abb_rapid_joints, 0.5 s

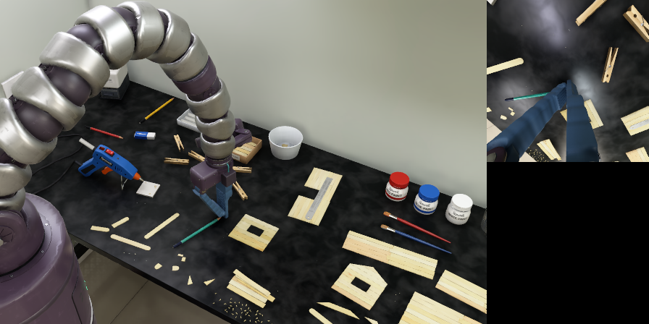R joints -19 20 -10 24 23 8 78, 484 235 762, 0 0 -100, 89 45 0, 0. Torso joints 228. Camera 303 -721 1807, 18 72 -67, 97 -25 0
MoveAbsJ [-19.2,19.9,-9.6,23.8,23.2,8.4,78.2], vmax, fine, tool0;
g_MoveTo 0.0;
Set_torso [228.3];

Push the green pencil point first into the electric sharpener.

MoveAbsJ [-24.4,18.4,-4.7,27.7,23.3,4.8,72.8], vmax, fine, tool0;
